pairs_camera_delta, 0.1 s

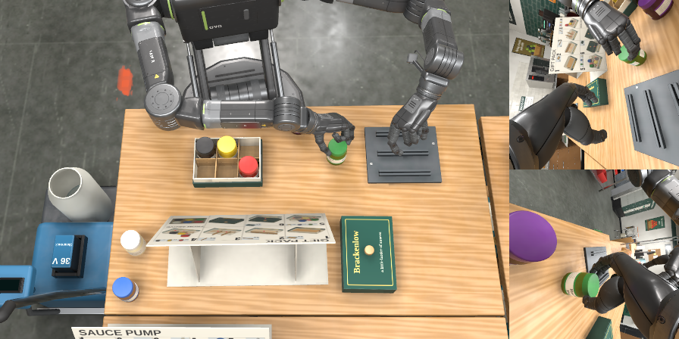R 223 -65 1588, 35 70 62, 80 -57 19, 44, tips 15 16 124, 24 76 125, 6 75 125, -10 40 63, -21 39 56. L 392 -69 1477, 27 72 63, 88 -46 15, 60, tips 15 -9 124, 24 -84 126, 6 -84 125, -10 -40 66, -21 -39 59. Base. Camera 1530, -5 -37 -93

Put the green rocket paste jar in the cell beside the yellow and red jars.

R: position x=-1 y=-7 z=-16 grip=-15 thumb thumb_x=+1 thumb_y=+24 thumb_z=-5 index index_x=-1 index_y=-13 index_z=-2 middle middle_x=+0 middle_y=-13 middle_z=-4 ring ring_x=+0 ring_y=+0 ring_z=-2 little little_x=+0 little_y=+0 little_z=-2 | L: position x=+0 y=+0 z=+0 grip=-1 thumb thumb_x=+0 thumb_y=+0 thumb_z=+0 index index_x=+0 index_y=+0 index_z=+0 middle middle_x=+0 middle_y=+0 middle_z=+0 ring ring_x=+0 ring_y=+0 ring_z=+0 little little_x=-1 little_y=+0 little_z=+0 | base forward=+0 left=+0 turn_left=+0.0
